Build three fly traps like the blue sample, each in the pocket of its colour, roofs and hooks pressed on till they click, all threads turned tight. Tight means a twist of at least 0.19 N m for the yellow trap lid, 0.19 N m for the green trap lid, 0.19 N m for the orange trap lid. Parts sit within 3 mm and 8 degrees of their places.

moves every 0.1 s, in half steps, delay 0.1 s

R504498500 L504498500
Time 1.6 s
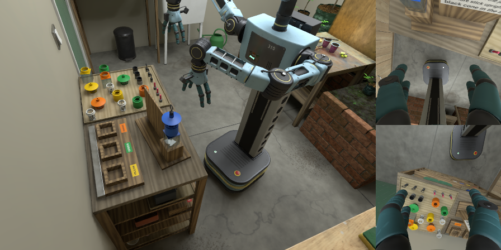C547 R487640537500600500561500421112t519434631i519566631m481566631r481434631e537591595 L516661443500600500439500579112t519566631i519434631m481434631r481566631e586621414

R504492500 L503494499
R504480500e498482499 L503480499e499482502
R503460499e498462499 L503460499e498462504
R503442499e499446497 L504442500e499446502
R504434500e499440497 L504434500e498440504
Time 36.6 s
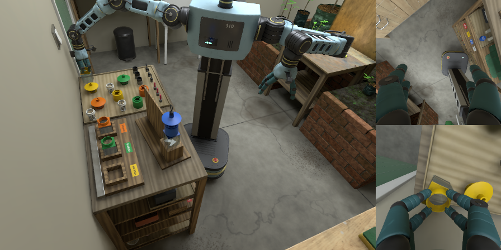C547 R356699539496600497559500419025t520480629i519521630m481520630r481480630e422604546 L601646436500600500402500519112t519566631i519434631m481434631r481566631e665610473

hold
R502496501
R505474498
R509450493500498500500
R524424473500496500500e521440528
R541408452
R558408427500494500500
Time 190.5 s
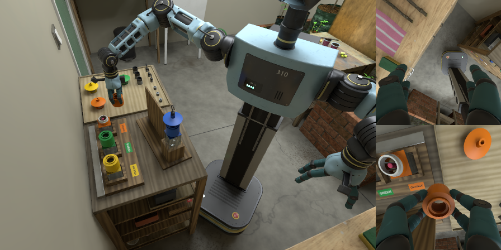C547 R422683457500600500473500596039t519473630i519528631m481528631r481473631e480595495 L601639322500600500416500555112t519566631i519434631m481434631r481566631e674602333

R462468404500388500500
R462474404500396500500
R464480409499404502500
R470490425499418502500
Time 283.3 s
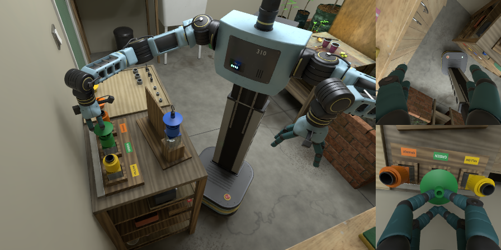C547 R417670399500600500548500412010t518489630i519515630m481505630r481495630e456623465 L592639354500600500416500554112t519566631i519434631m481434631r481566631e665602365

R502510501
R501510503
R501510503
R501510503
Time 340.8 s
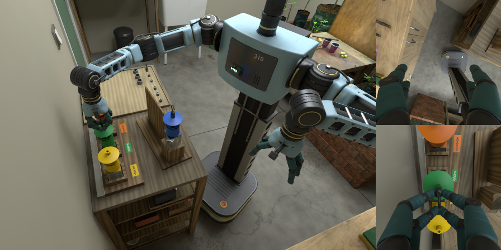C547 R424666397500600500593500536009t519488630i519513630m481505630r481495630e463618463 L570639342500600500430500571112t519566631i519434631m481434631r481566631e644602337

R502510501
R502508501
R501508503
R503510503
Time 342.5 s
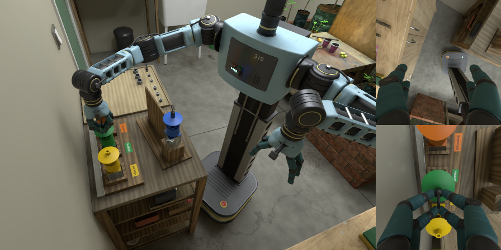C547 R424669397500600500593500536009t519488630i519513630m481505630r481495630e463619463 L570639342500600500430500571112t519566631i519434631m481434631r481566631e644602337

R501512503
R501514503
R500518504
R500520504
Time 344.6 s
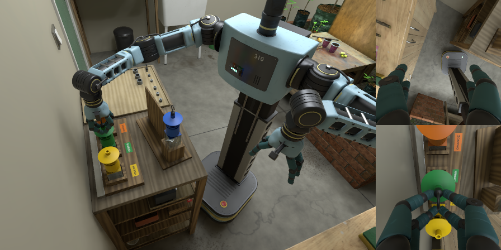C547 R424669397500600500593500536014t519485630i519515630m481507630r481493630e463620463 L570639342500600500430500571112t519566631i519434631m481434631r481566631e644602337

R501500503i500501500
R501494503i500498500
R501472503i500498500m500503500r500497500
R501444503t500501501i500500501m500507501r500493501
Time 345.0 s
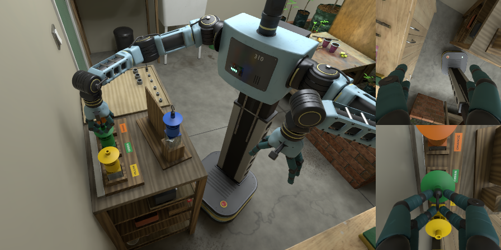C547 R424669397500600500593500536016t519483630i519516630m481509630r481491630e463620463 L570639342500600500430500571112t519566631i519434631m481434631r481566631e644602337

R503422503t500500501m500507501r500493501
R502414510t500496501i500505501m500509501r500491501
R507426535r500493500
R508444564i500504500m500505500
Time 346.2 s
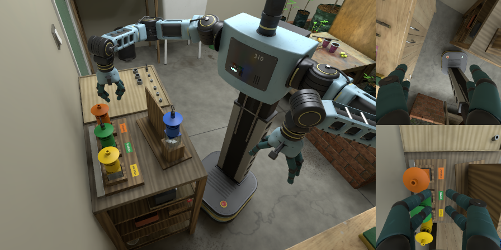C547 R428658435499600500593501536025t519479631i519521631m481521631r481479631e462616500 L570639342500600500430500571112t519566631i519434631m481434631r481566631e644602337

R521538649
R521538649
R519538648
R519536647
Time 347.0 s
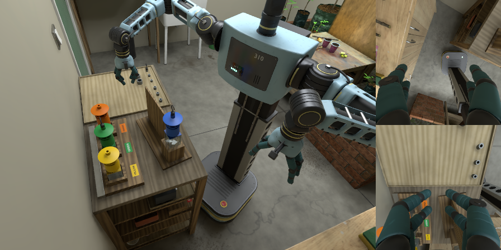C547 R434671480500600500593500536025t519479631i519521631m481521631r481479631e483595533 L570639342500600500430500571112t519566631i519434631m481434631r481566631e644602337

R521536649
R519536648
R519536648
R519536647
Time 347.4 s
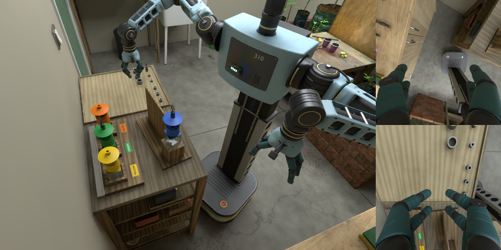C547 R437677503500600500593500536025t519479631i519521631m481521631r481479631e494587538 L570639342500600500430500571112t519566631i519434631m481434631r481566631e644602337

R519536647
R519536647e534498516
R519536647e528508516
R521538647e522516515
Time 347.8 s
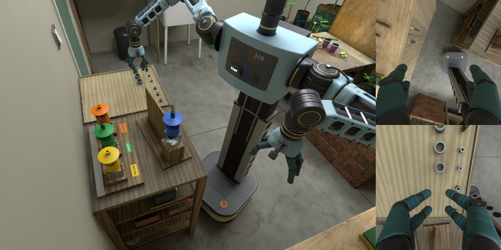C547 R439683526500600499593500536025t519479631i519521631m481521631r481479631e500584541 L570639342500600500430500571112t519566631i519434631m481434631r481566631e644602337

R521540647e514522512
R520540645e508530512
R519542638
R517542626
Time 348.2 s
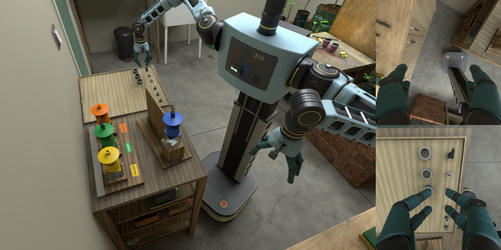C547 R442689548501600499593500536025t519479631i519521631m481521631r481479631e503587543 L570639342500600500430500571112t519566631i519434631m481434631r481566631e644602337

R514538601
R512532576
R508526549
R505520530
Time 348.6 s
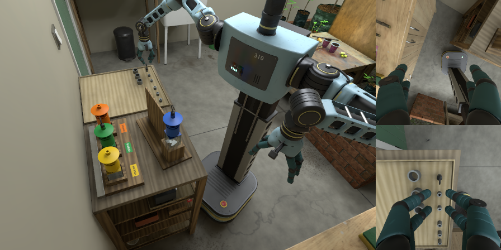C547 R444695564500600499593500536025t519479631i519521631m481521631r481479631e502594544 L570639342500600500430500571112t519566631i519434631m481434631r481566631e644602337

R502518516
R501516507
R503512503
hold
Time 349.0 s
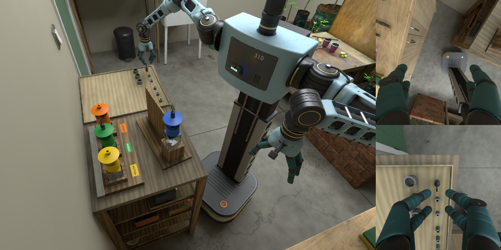C547 R445698567500600500593500536025t519479631i519521631m481521631r481479631e501596544 L570639342500600500430500571112t519566631i519434631m481434631r481566631e644602337

hold
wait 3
R501498498
R502498496
hold
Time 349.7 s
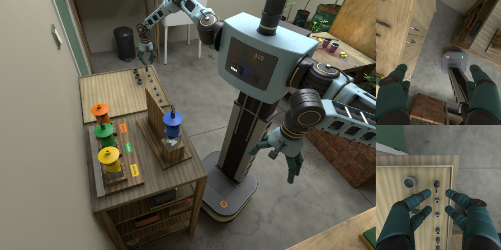C547 R445699567500600500593500536025t519479631i519521631m481521631r481479631e500597544 L570639342500600500430500571112t519566631i519434631m481434631r481566631e644602337

R503498497500502500500
R503498499
hold
hold
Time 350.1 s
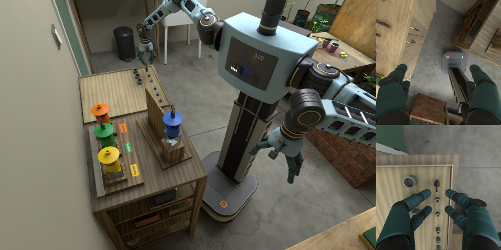C547 R445699567500600500593500536025t519479631i519521631m481521631r481479631e500597544 L570639342500600500430500571112t519566631i519434631m481434631r481566631e644602337

R499516497500498500500
R497536497
R497558497
R498568499
R500564500
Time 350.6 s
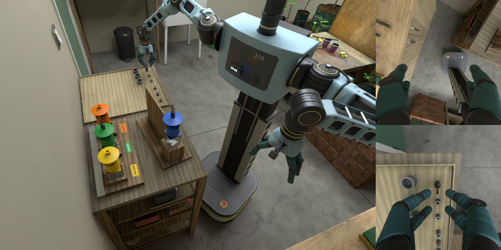C547 R444704566501600500593499536025t519479631i519521631m481521631r481479631e498599543 L570639342500600500430500571112t519566631i519434631m481434631r481566631e644602337

R500550500t500505500i500495500m500495500r500505500
R502532501
R502518501t500505500m500495500
Rt500505500i500495500m500495500r500505500
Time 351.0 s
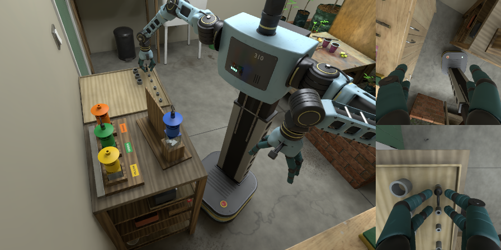C547 R444713566501600500593499536019t519483631i519518631m481518631r481482631e493605540 L570639342500600500430500571112t519566631i519434631m481434631r481566631e644602337

Rt500505500i500495500m500495500r500505500
Rt500501500m500495500
R503500499t500499500i500501500m500495500r500505500
Rm500495500r500505500
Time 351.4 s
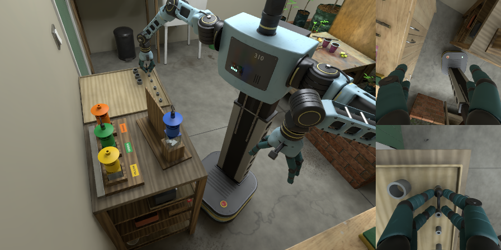C547 R444714567500600500593500536013t519486632i519515632m481513631r481487631e492606540 L570639342500600500430500571112t519566631i519434631m481434631r481566631e644602337

Rm500495500
Rm500495500r500505500
Rm500496500r500505500
Rt500509496i500488495m500490495r500510495
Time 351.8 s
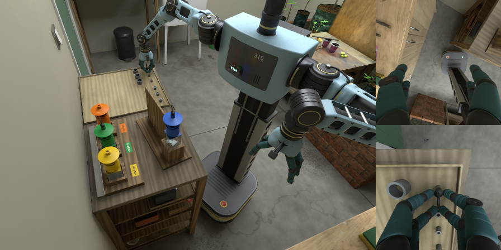C547 R444714566501600500593499536015t519485632i519516631m481507631r481492631e492606540 L570639342500600500430500571112t519566631i519434631m481434631r481566631e644602337

Rt500517493i500476489m500479488r500521488
Rt500522489i500468482m500471480r500529480
hold
R502496501t500518491i500472485m500474483r500525483
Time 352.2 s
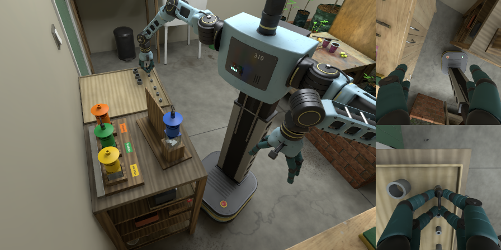C547 R444714566500600500593499536009t519488630i519513630m481505630r481495630e492606540 L570639342500600500430500571112t519566631i519434631m481434631r481566631e644602337

R502480501t500516493i500475488m500478486r500522487
R502460494t500514494i500478489m500480488r500520488e525476513
R497442464t500513495i500479491m500482490r500518490e531456515
R490432429500502500500t500512495i500480491m500483490r500517490e530444512
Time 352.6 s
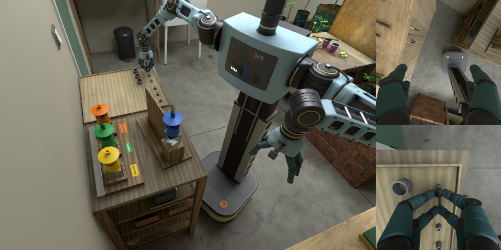C547 R444711566501600500593499536010t519488630i519514631m481505630r481495630e494604541 L570639342500600500430500571112t519566631i519434631m481434631r481566631e644602337

R484428398t500511495i500481492m500484491r500516491
R481430379500504500500i500482492r500515491
R480434371500504500500t500511496m500485492r500515492
R480438366500504500500i500483492
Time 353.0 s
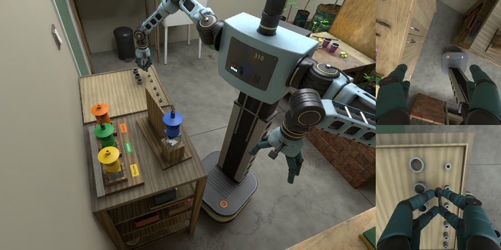C547 R442700551500600501594499535010t519488630i519514631m481505630r481494630e498595542 L570639342500600500430500571112t519566631i519434631m481434631r481566631e644602337

R480440366498506499500t500510496r500514492e499472493
R480442364498506499500i500483493r500514493e494482493
R480444364497506501500e492494494
R480444364497506501500m500486492e482498491
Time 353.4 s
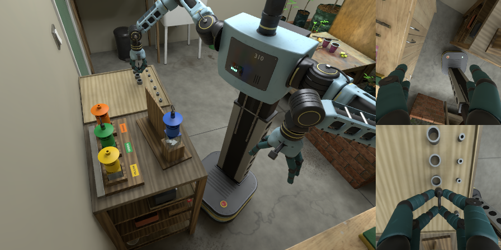C547 R438691530500600501595499532010t519488631i519514631m481505630r481494630e498589541 L570639342500600500430500571112t519566631i519434631m481434631r481566631e644602337

R480444364
R480444364498506499500
R482446365498506499500
R481446367500506500500
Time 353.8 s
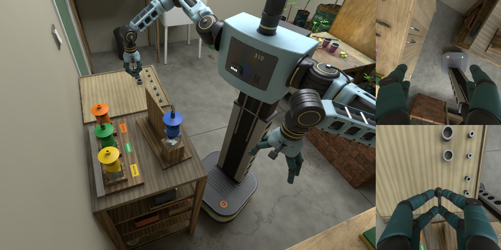C547 R434682509500600500596500529010t519488630i519514631m481505630r481494630e494589539 L570639342500600500430500571112t519566631i519434631m481434631r481566631e644602337

R481444367500506500500
R481444367500506500500
R481444367
R481446367498504499500
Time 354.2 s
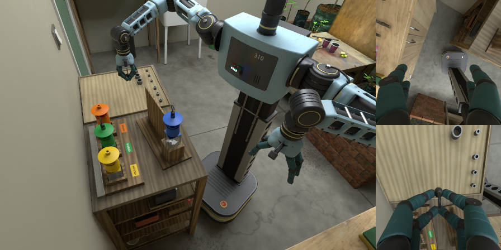C547 R431674488500600501597499526010t519488630i519514631m481505630r481494630e487593535 L570639342500600500430500571112t519566631i519434631m481434631r481566631e644602337

R481446369497504501500
R482448376497506501500
R485456394
R489464417500504500500
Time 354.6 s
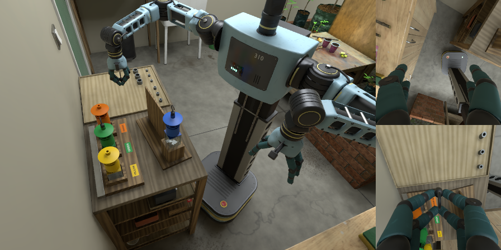C547 R427666468500600500597500524010t519488630i519514631m481505630r481494630e477602528 L570639342500600500430500571112t519566631i519434631m481434631r481566631e644602337

R495478448
R498488473
hold
hold
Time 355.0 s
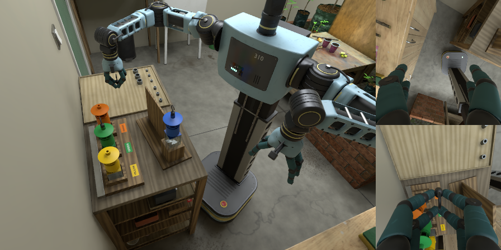C547 R426662460501600501597499523010t519488630i519514631m481505630r481494630e472607521 L570639342500600500430500571112t519566631i519434631m481434631r481566631e644602337

R502498501
hold
B500500501
B501503511
B501508528
B502513545
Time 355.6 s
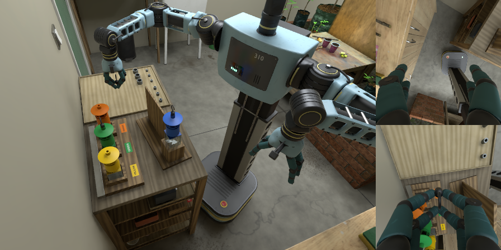C547 R425662458500600500597499524010t519488630i519514631m481505630r481494630e471607519 L571639342500600500429501570112t519566631i519434631m481434631r481566631e646602338

B502516555
B503516556
B502514547
B501509531
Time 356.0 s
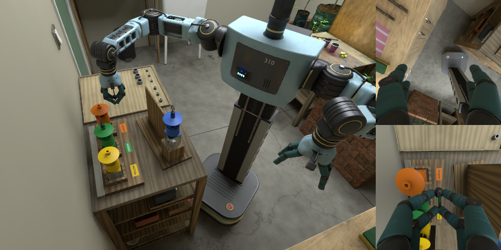C547 R431662429500600501593500538010t519488630i519514631m481505630r481494630e466607497 L592639336500600500419500559112t519566631i519434631m481434631r481566631e666602344

hold
hold
R495502507498500499500
hold
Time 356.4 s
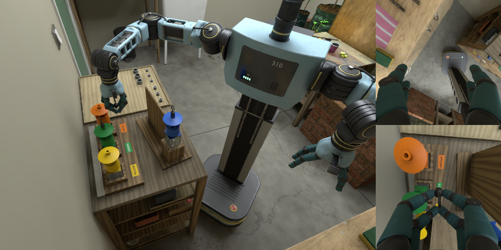C547 R434662419500600501590500543010t519488630i519514631m481505630r481494630e465607489 L600639335500600500416500554112t519566631i519434631m481434631r481566631e673602347

hold
hold
hold
hold
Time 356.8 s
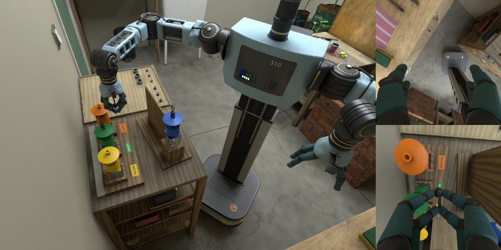C547 R433662419500600500590500543010t519488630i519514631m481505630r481494630e465607489 L599639335500600500416500554112t519566631i519434631m481434631r481566631e673602347

hold
hold
hold
hold
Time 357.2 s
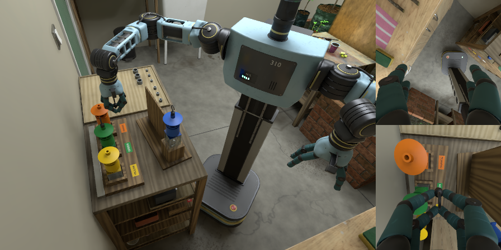C547 R433662419500600500590500543010t519488630i519514631m481505630r481494630e465607489 L599639336500600500416500554112t519566631i519434631m481434631r481566631e673602347

R510492480
R518488457500502500500
R526486422500504500500
R530490391500504500500
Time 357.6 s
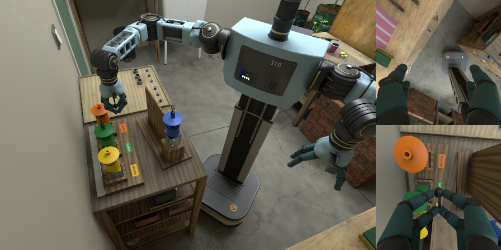C547 R434662417500600500590500543010t519488630i519514631m481505630r481494630e464608487 L599639336500600500416500554112t519566631i519434631m481434631r481566631e673602347

R529492371500506500500
R525494361
R518498358499506502500
R509500357499506502500
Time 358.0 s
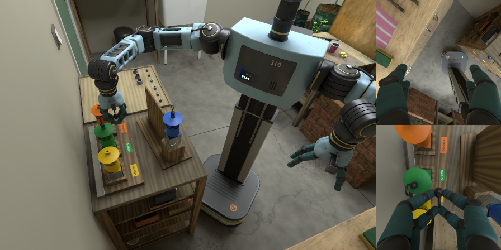C547 R438660399501600501592499540010t519488630i519514631m481505630r481494630e461615471 L599639335500600500416500554112t519566631i519434631m481434631r481566631e673602346

R500504364499506502500
R493508376
R489510400498504504500t500509497i500483492m500486493
R489512426
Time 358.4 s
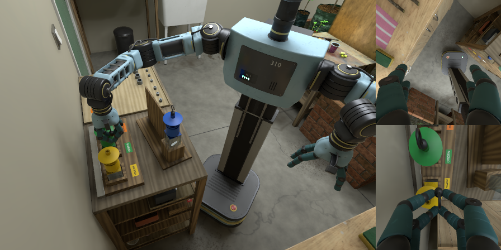C547 R438661377502600501593498537010t519488630i519514631m481505630r481494630e462618448 L599639335500600500416500554112t519566631i519434631m481434631r481566631e673602347

R491512453
R494514474
R496516488
R497514497
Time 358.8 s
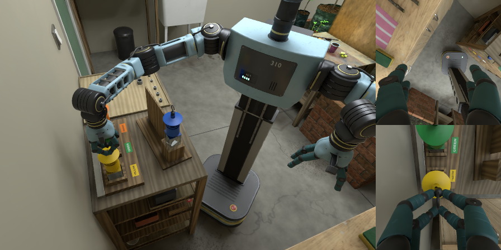C547 R436663367501600501593499536010t519487631i519513630m481505630r481494630e465617437 L600639335500600500416500554112t519566631i519434631m481434631r481566631e673602347

R500510500
hold
hold
R501500503
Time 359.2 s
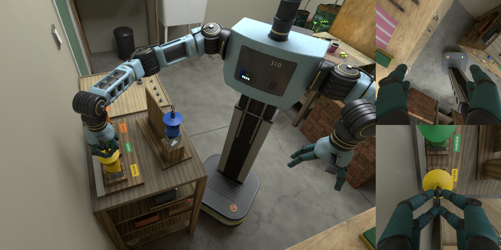C547 R436665366500600500593500536010t519487631i519513630m481505630r481494630e466618437 L599639335500600500416500554112t519566631i519434631m481434631r481566631e673602347

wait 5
R500498504
hold
hold
hold
hold
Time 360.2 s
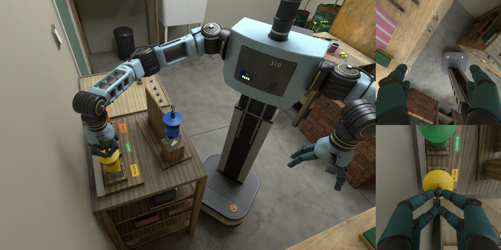C547 R436665367500600500593500536010t519487631i519513630m481505630r481494630e466618437 L599639335500600500416500554112t519566631i519434631m481434631r481566631e673602347

R501500503
R502502501
R502504501
R502508501
R501512503
R501512503
